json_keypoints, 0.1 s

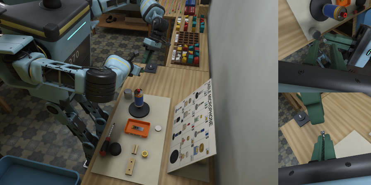R 382 122 230, 39 68 -62, 88 -47 3, 3. L 400 156 272, -26 -47 -84, -42 -73 54, 27. Base. Camera 582 -687 889, -18 68 -71, 97 24 -2
{"right": {"points": [335.7, 40.1, 304.3, 372.0, 127.1, 229.3, 392.0, 116.4, 229.9]}, "left": {"points": [431.2, 213.0, 372.6, 389.8, 139.4, 284.2, 409.6, 173.4, 259.0]}, "base": [0.0, 0.0, 0.000]}

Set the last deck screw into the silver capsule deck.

{"right": {"points": [335.0, 41.0, 303.7, 371.9, 127.9, 228.6, 392.2, 116.7, 229.3]}, "left": {"points": [428.4, 206.6, 365.5, 387.3, 132.6, 277.2, 407.0, 166.6, 251.9]}, "base": [-0.1, -0.1, 0.000]}
